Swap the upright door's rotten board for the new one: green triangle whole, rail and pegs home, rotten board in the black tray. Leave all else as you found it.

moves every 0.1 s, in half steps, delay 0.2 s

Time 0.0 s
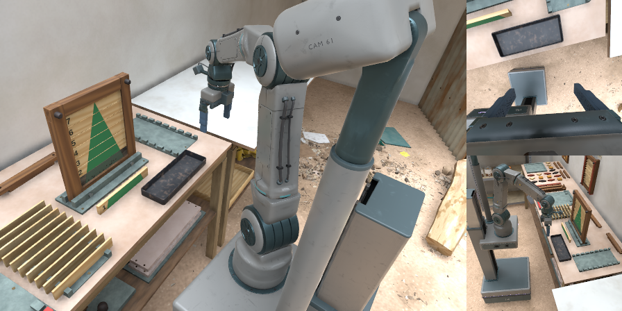C537 R499641477500600500558500581110e527554399

hold
R500494500
R500482500e500482500
R500464500e500464500
R500450500e500454500
R500448500e501456497
R500452500e501458497
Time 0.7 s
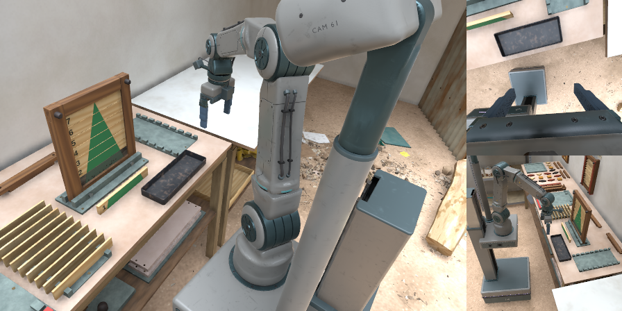C537 R499634477500600500558500581110e528548398

R502458499e500458500
R500464500e499458503
R500476500e498462505
hold
hold
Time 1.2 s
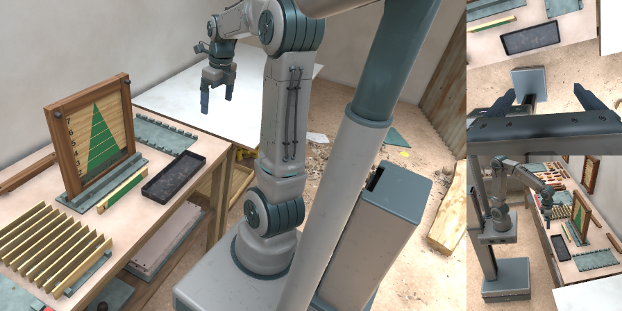C537 R499623477500600500558500581110e528537398

hold
hold
hold
B500500499
R500498500 B500500494
B500500486
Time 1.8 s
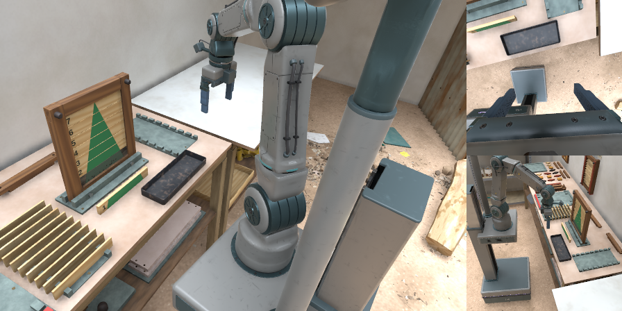C537 R499623477500600500558500581110e527537399

B500500477
R501500502 B500500469
B500500461
R503500501 B500500454
B500500447
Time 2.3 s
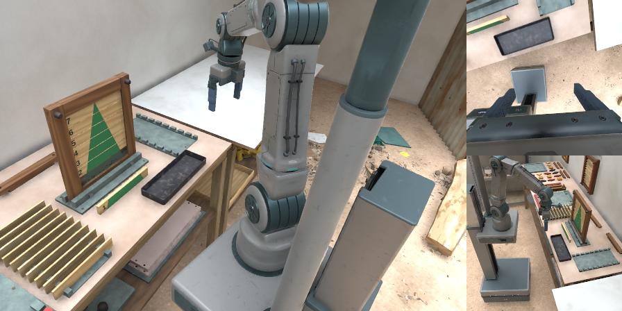C537 R509623481500600500565500576110e530537400

B500500442
B500500436
B500500430
B500500425
B500500421
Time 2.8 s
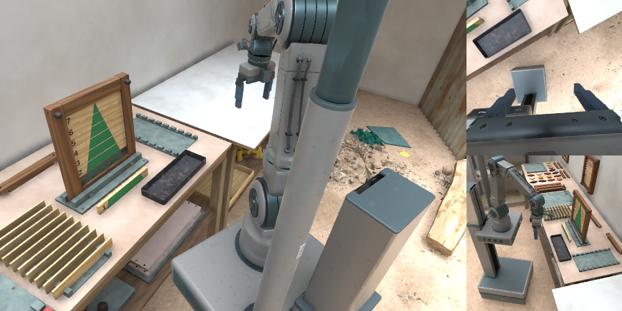C537 R533623487500600500580500560110e536537403

B500500418
R502500499 B500500415
B500500414
B500500413
B500500413
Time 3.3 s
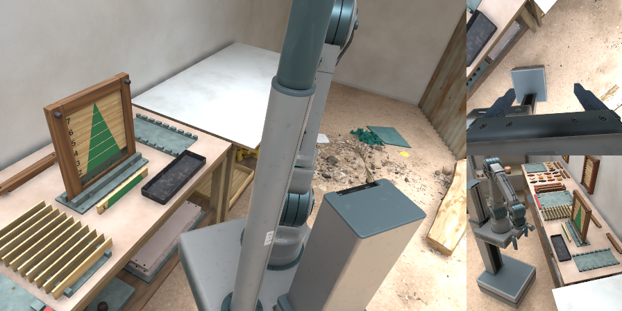C537 R568623486500600500594500534110e546537405

B500500413
B500500415
B500500418
B500500421
B500500425
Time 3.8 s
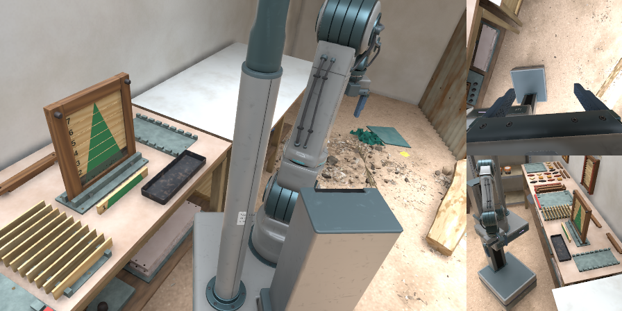C537 R599623476500600500600500506110e554537404

B500500430
B500500435
R498500501 B500500441
B500500447
B500500455
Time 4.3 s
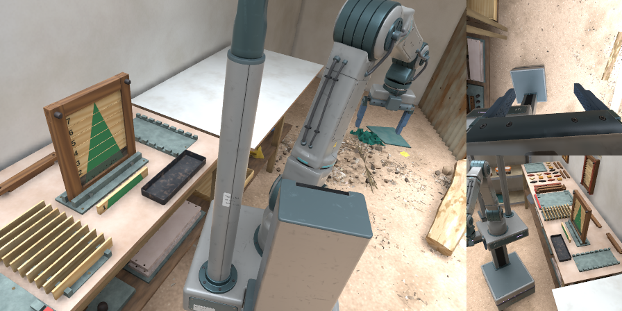C537 R625623457500600500598500478110e564537401

B500500462
B500500470
B500500478
R499500503 B500500486
B501500493
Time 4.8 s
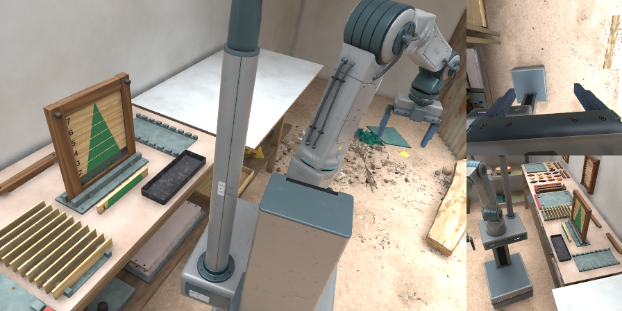C537 R635623447500600500594500466110e567537399

B507500489
B520500475
R503500501 B534499455
B543498442
B546497438
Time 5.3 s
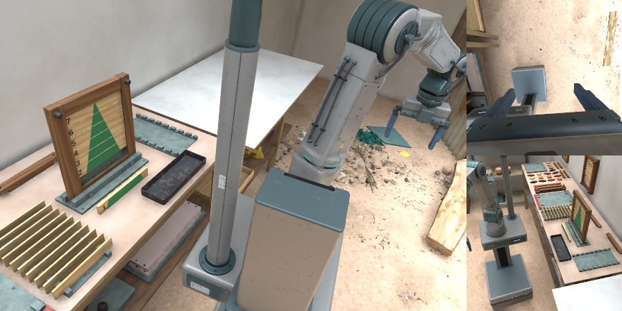C537 R643623447500600501591500459110e572537404

R501500497 B542498444
B532498458
B517499478
R497498497 B505500496
R495498498 B500500510
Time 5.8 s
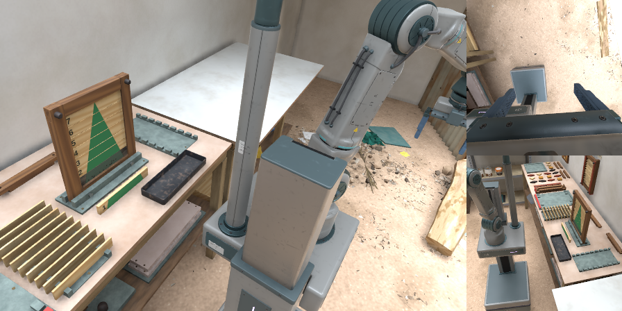C537 R664623446500600500582500443110e585537416

B502500516
B504500522
R501500504 B506500527
B507500533
B509500539
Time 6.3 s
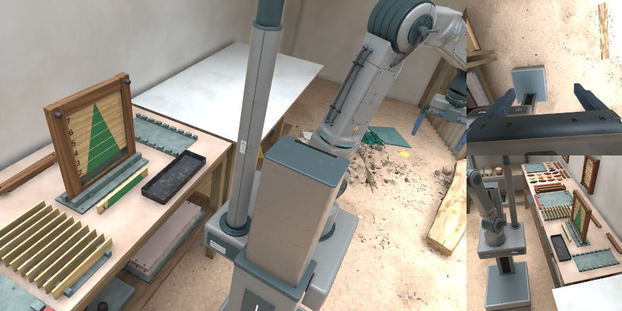C537 R661623453500600500586500448110e584537419

B510500545
R498500501 B511500551
B512500556
B513500562
B514501567
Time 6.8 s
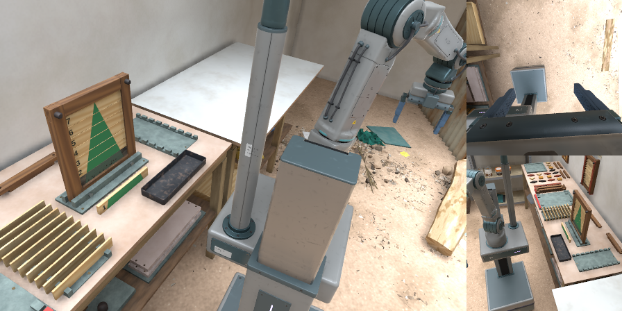C537 R653623471500600500592500461110e583537425

B515501572
B516501575
B517501578
B517501582
R498500501 B518501586
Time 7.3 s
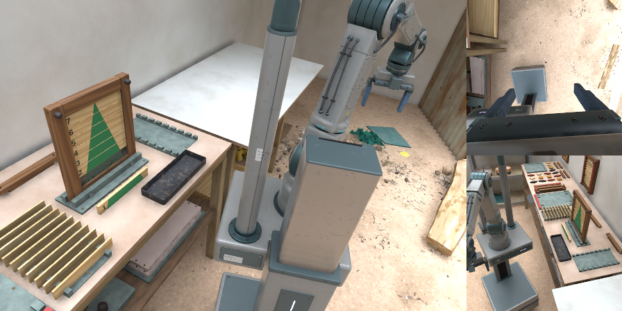C537 R633623502500600500599500488110e577537439

B518501588
B519501589
B519502590
B519502591
B519502591
